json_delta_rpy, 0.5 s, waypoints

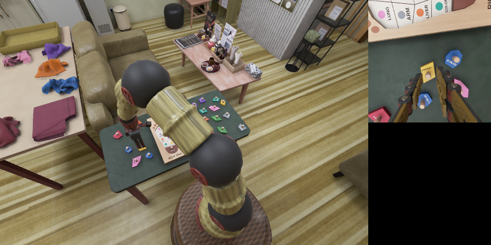R 562 149 80, -1 -1 -100, -98 18 0, 28. Base. Camera 41 159 966, 48 -29 -83, -50 -87 1

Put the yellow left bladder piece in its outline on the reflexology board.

{"arm": {"position": {"x": 5.9, "y": 7.3, "z": -7.9}, "rotation": {"roll": 0.5, "pitch": -0.3, "yaw": 0.0}}, "base": {"forward": 0.0, "left": 0.2, "turn_left": 0.0}}
